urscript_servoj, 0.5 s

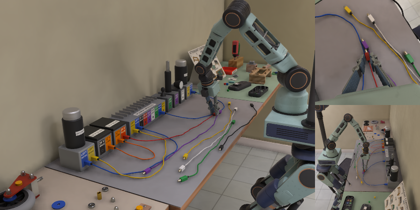R joints -32 39 -43 119 6 33 93, 425 -127 29, -8 -37 -93, -98 21 0, 17. Torso joints 307. Base. Camera -190 1489 661, 48 -81 -33, -86 -50 -3
servoj([-0.5586, 0.6782, -0.7467, 2.0821, 0.1080, 0.5831, 1.6153])
rq_move(223)
set_torso([0.307])
set_base([0.000, 0.000, 0.0000])

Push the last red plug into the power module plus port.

rq_move(255)
set_base([0.000, 0.000, -0.0001])
